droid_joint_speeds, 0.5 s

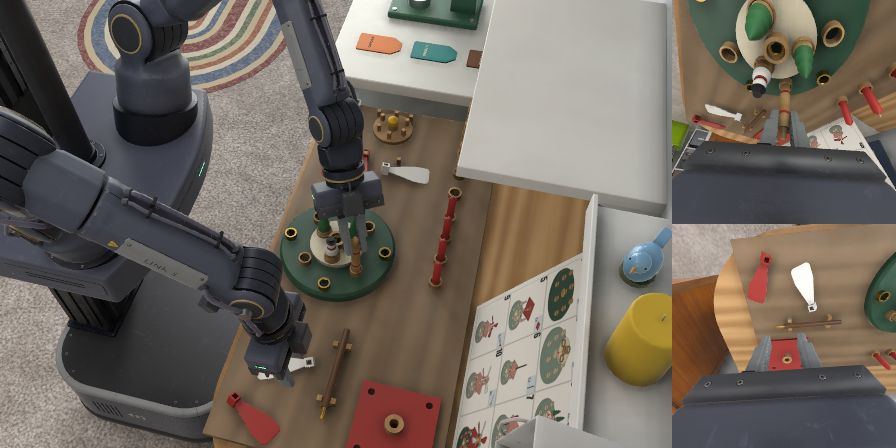R joints 15 26 4 103 -29 43 8, 473 -311 157, 14 0 -99, 0 100 0, 37. L joints -14 51 10 98 -25 18 -20, 507 -54 112, 24 -41 -88, 87 49 0, 15. Torso joints 452. Base. Camera 672 -711 1106, -17 56 -81, 97 25 -3

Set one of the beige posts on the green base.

[0.00, 0.00, 0.00, 0.00, 0.00, 0.00, 0.00, 0.66, 0.00, 0.00, 0.01, 0.00, 0.00, 0.00, 0.00, 0.72, 0.000, 0.000, 0.000, 0.000]
